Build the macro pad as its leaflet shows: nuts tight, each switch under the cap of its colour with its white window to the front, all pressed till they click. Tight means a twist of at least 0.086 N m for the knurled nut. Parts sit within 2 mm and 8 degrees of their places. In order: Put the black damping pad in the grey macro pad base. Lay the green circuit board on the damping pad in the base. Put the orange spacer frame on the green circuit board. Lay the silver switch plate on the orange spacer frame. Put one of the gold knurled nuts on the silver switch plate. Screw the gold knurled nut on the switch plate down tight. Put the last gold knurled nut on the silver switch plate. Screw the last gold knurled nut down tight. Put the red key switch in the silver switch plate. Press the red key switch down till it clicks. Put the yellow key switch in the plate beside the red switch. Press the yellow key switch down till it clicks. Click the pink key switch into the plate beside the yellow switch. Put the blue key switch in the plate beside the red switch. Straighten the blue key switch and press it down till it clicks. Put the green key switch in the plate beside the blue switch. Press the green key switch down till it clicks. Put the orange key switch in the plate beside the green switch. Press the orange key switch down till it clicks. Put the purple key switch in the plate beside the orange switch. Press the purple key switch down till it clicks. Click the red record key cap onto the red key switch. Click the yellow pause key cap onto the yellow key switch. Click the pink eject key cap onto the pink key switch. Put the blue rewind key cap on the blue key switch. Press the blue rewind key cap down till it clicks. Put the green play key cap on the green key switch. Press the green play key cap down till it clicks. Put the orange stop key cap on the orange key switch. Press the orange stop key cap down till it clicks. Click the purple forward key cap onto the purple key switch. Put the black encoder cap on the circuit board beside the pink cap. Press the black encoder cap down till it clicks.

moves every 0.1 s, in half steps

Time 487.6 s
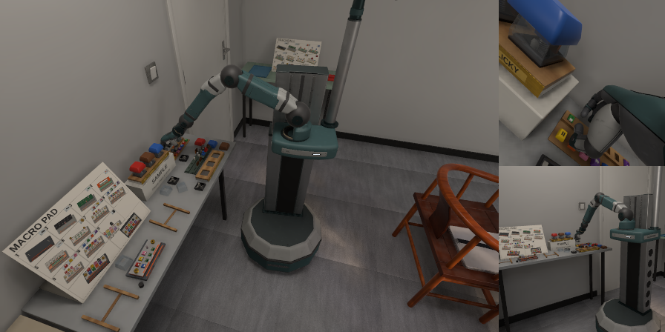C541 R386727544495600498403495523007t518531606i518563608m506543574e480613530

R476534519
R494524508502500501500
hold
hold
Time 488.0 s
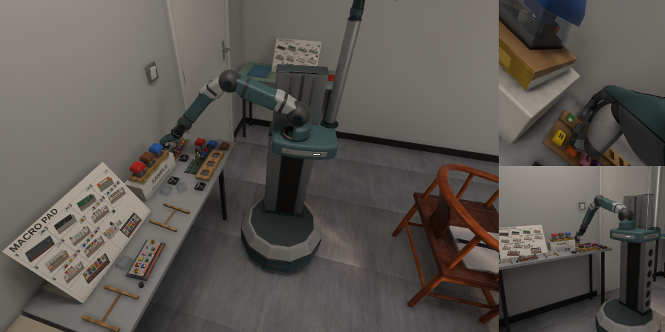C541 R384731546494600499403495523007t518531606i518563608m506543574e478618531

hold
hold
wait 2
R489510488499500502500
R481518479
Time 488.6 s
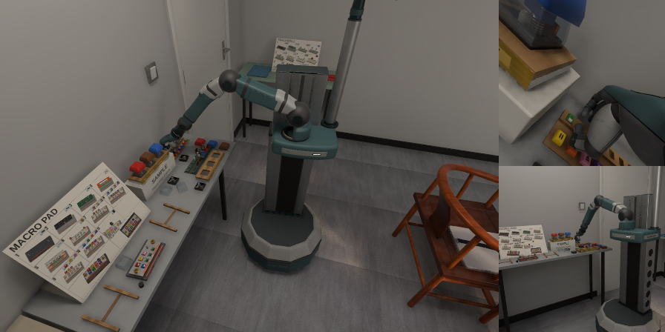C541 R383731545494600499403494523007t518531606i518563608m506543574e477619531

R486524483497500500500
R494522492
R500514497
hold
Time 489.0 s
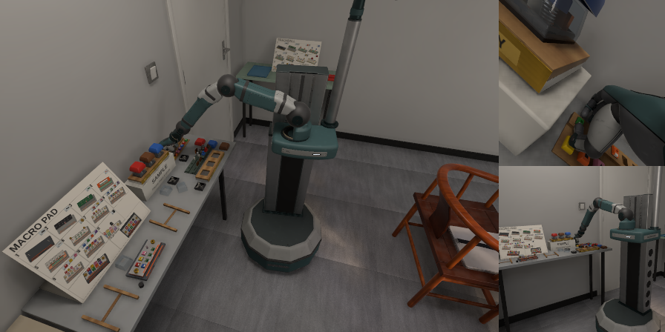C541 R381736543494600497403494523007t518531606i518563608m506543574e476623530

hold
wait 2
Rt500505500i500495500
hold
hold
